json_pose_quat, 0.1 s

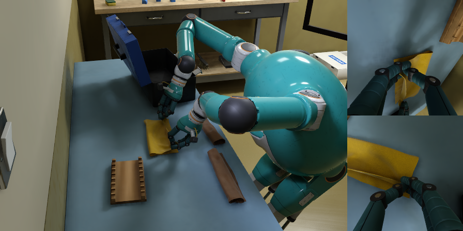R 460 -187 29, 46 17 -87, 30 -95 -2, 0, tips 0 -1 143, 12 -1 146, -12 3 148. L 459 25 31, 44 -28 -85, 89 -1 46, 0, tips 0 3 144, 12 4 144, -12 -6 148. Base. Camera 688 1076 788, -18 -84 -51, -98 21 0
{"right": {"position": [0.460, -0.187, 0.029], "rotation": [0.049, -0.957, -0.146, -0.248], "gripper": 0.000, "thumb": [0.000, -0.001, 0.143], "index": [0.012, -0.001, 0.146], "middle": [-0.012, 0.003, 0.148]}, "left": {"position": [0.459, 0.025, 0.031], "rotation": [0.261, 0.706, 0.654, 0.070], "gripper": 0.000, "thumb": [0.000, 0.003, 0.144], "index": [0.012, 0.004, 0.144], "middle": [-0.012, -0.006, 0.148]}, "base": [0.000, 0.000, 0.000]}

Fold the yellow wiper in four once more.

{"right": {"position": [0.460, -0.188, 0.028], "rotation": [0.047, -0.956, -0.148, -0.247], "gripper": 0.010, "thumb": [0.000, -0.019, 0.145], "index": [0.012, 0.016, 0.147], "middle": [-0.012, 0.018, 0.147]}, "left": {"position": [0.458, 0.026, 0.031], "rotation": [0.260, 0.706, 0.655, 0.070], "gripper": 0.009, "thumb": [0.000, 0.019, 0.145], "index": [0.012, -0.013, 0.145], "middle": [-0.012, -0.018, 0.146]}}
